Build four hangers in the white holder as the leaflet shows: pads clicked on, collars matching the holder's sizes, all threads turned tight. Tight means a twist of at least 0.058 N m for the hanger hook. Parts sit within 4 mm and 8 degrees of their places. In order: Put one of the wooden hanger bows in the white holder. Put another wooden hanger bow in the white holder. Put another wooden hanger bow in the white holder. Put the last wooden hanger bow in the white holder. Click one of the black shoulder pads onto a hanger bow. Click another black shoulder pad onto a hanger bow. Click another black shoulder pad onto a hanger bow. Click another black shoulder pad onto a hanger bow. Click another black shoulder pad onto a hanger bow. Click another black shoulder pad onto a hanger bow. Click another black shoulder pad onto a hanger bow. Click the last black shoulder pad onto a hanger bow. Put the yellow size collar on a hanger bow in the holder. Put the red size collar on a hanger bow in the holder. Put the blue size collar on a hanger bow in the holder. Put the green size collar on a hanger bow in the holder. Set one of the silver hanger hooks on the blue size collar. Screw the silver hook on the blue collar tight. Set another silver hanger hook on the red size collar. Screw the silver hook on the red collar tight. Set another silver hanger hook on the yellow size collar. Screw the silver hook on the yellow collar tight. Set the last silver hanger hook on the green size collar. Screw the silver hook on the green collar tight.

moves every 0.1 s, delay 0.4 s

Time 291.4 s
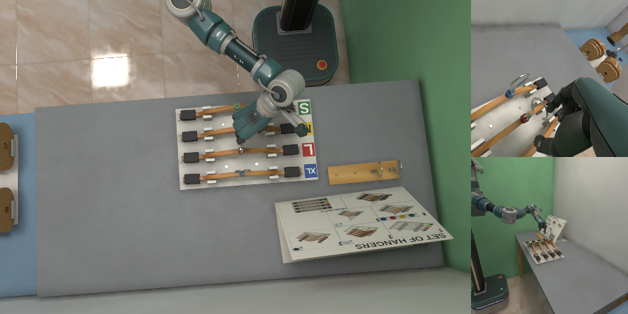C582 R509782304502600497416500446024t515520624i515574626m506543574r490540566l479539559e469737377

R500506497
R499512493500501500500e503502498
R497514489e505501496
R494509486
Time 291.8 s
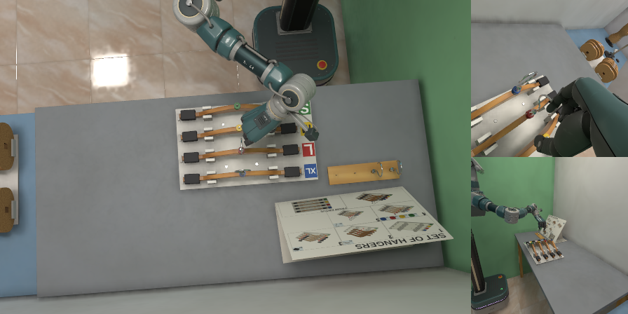C582 R512782304500600500416500446024t515520624i515574626m506543574r490540566l479539559e472737375

R490504488
R487500493
R485499499
R484499505
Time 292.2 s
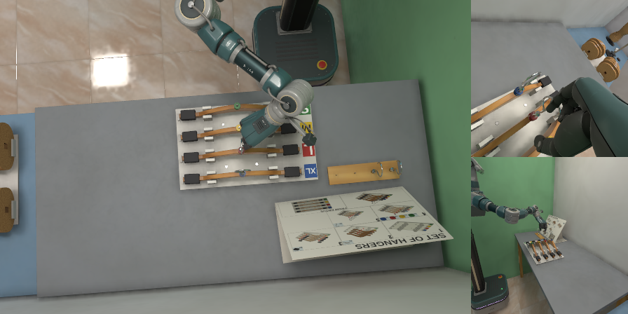C582 R511786301500600500415500447024t515520624i515574626m506543574r490540566l479539559e473738374

R487499511i499502500
R492500516
R499500518
R505499518
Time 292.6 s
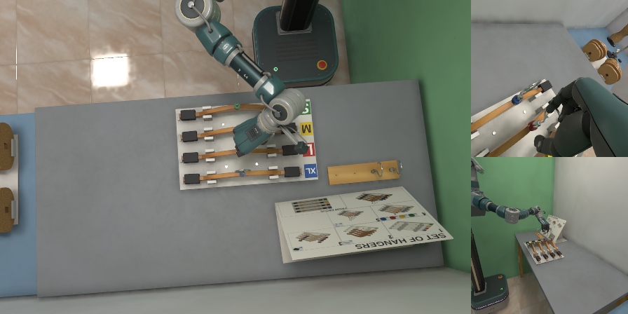C582 R506788297500600500415500447023t515520624i516572626m506543574r490540566l479539559e473738374

R511499514
R515499510i500498499
R518500504
R519499498
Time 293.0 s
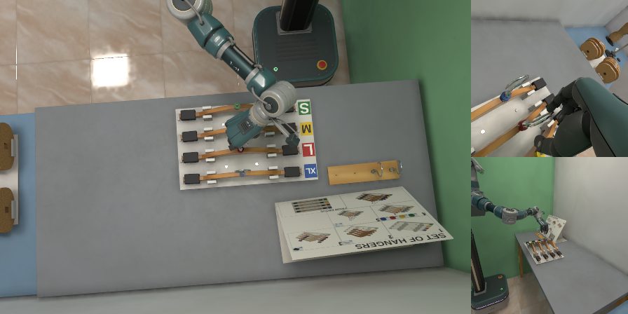C582 R502788302500600500415500447024t515520624i515575626m506543574r490540566l479539559e468737379

R515499491i500498500
R510499487i500499500e511497488
R503500485e509496490
R497499485i500501501
